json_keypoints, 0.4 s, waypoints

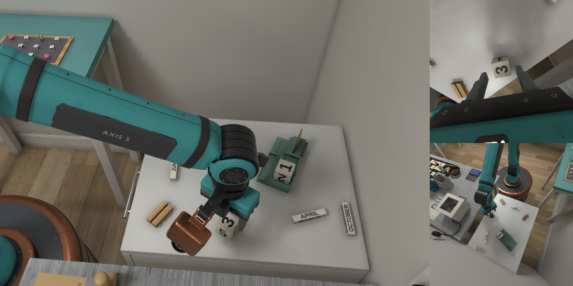R 708 -149 766, 0 1 -100, 67 -74 -1, 60. Camera 587 -503 1475, 16 61 -77, 97 -25 0
{"arm": {"points": [708.0, -149.4, 885.5, 680.8, -118.9, 765.7, 734.6, -178.6, 765.3]}}

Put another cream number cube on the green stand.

{"arm": {"points": [708.1, -150.1, 850.4, 680.8, -119.9, 730.5, 734.6, -179.5, 730.2]}}
